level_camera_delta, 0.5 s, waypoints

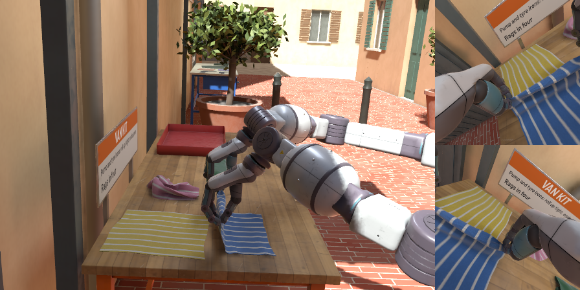R 29 506 1376, -3 100 0, -100 -3 0, 0, tips 20 52 152, 28 69 154, 6 66 153. L 33 506 1125, -4 100 -1, 100 4 -1, 0, tips 21 -52 151, 30 -70 154, 6 -69 152. Base. Camera 1459, 1 26 97, 100 -4 0

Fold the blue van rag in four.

R498514500500500499500t504521491i501484494m501494498 L501513500500500498500t502480491i499515494m500504498 B500500500
